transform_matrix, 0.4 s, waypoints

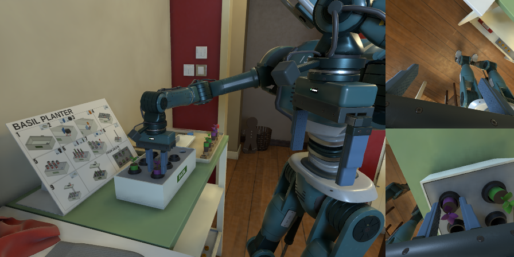R 519 -26 109, 0 0 -100, 89 -45 0, 35. L 253 329 293, 0 -1 -100, 0 -100 1, 110. Base. Camera 490 643 447, -12 -95 -30, -99 12 0
right matrix: 0.448 0.894 0.000 0.519 0.894 -0.448 0.002 -0.026 0.002 -0.001 -1.000 0.109; gripper: 0.035
left matrix: 1.000 0.000 -0.002 0.253 0.000 -1.000 -0.010 0.329 -0.002 0.010 -1.000 0.293; gripper: 0.110
base: 0.000 0.000 0.000

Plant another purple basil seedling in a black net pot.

right matrix: 0.448 0.894 0.000 0.512 0.894 -0.448 0.002 -0.038 0.002 -0.001 -1.000 0.158
